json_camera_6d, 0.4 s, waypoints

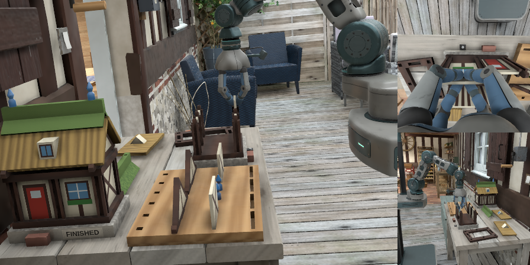R 115 -104 1479, 9 97 25, -75 23 -63, 10, tips 0 -14 156, 14 0 157, 0 15 157, -15 0 156. Base. Camera 460, -10 -96 -25
{"arm": {"position": [0.115, -0.104, 1.479], "rotation": [0.660, 0.129, -0.740, -0.747, 0.226, -0.626], "gripper": 0.010, "thumb": [0.000, -0.014, 0.156], "index": [0.014, 0.000, 0.157], "middle": [0.000, 0.015, 0.157], "ring": [-0.015, 0.000, 0.156]}, "base": [0.000, 0.000, 0.000]}

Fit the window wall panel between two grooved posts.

{"arm": {"position": [0.118, -0.068, 1.489], "rotation": [0.660, 0.133, -0.739, -0.746, 0.225, -0.626], "gripper": 0.000, "thumb": [0.000, -0.003, 0.150], "index": [-0.007, 0.001, 0.144], "middle": [0.001, -0.007, 0.144], "ring": [0.005, 0.001, 0.144]}, "base": [0.000, 0.000, 0.000]}
